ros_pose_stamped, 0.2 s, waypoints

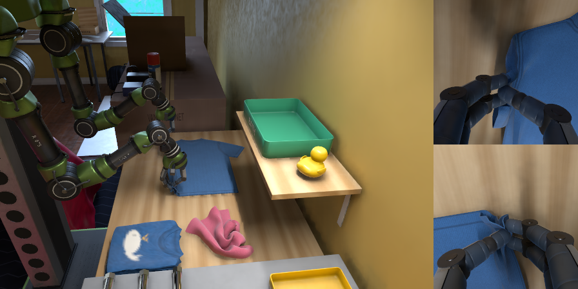R 484 -120 42, -14 0 -99, -99 3 14, 0, tips 0 -3 140, 12 8 145, -12 7 144. L 445 190 91, -15 0 -99, 99 9 -15, 0, tips 0 0 139, 12 -6 145, -12 -3 144. Base. Camera 528 -1041 776, 12 85 -51, 99 -12 2
right_pose: {position: {x: 0.4839, y: -0.1204, z: 0.0416}, orientation: {x: 0.695, y: -0.716, z: -0.049, w: 0.053}}
right_gripper: {position: 0.0000}
right_thumb: {thumb_x: 0.0000, thumb_y: -0.0031, thumb_z: 0.1404}
right_index: {index_x: 0.0115, index_y: 0.0080, index_z: 0.1446}
right_middle: {middle_x: -0.0115, middle_y: 0.0069, middle_z: 0.1443}
left_pose: {position: {x: 0.4447, y: 0.1903, z: 0.0907}, orientation: {x: -0.673, y: -0.736, z: 0.049, w: 0.055}}
left_gripper: {position: 0.0000}
left_thumb: {thumb_x: 0.0000, thumb_y: -0.0004, thumb_z: 0.1391}
left_index: {index_x: 0.0115, index_y: -0.0063, index_z: 0.1449}
left_middle: {middle_x: -0.0115, middle_y: -0.0032, middle_z: 0.1435}
base: {forward: 0.0000, left: 0.0000, turn_left: 0.000}

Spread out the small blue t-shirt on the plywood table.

right_pose: {position: {x: 0.4850, y: -0.1200, z: 0.0426}, orientation: {x: 0.695, y: -0.715, z: -0.050, w: 0.055}}
right_thumb: {thumb_x: 0.0000, thumb_y: 0.0159, thumb_z: 0.1291}
right_index: {index_x: 0.0115, index_y: -0.0113, index_z: 0.1347}
right_middle: {middle_x: -0.0115, middle_y: -0.0116, middle_z: 0.1350}
left_pose: {position: {x: 0.4485, y: 0.1907, z: 0.0931}, orientation: {x: -0.673, y: -0.736, z: 0.051, w: 0.056}}
left_thumb: {thumb_x: 0.0000, thumb_y: -0.0166, thumb_z: 0.1289}
left_index: {index_x: 0.0115, index_y: 0.0129, index_z: 0.1346}
left_middle: {middle_x: -0.0115, middle_y: 0.0127, middle_z: 0.1349}
base: {forward: 0.0001, left: 0.0000, turn_left: 0.000}
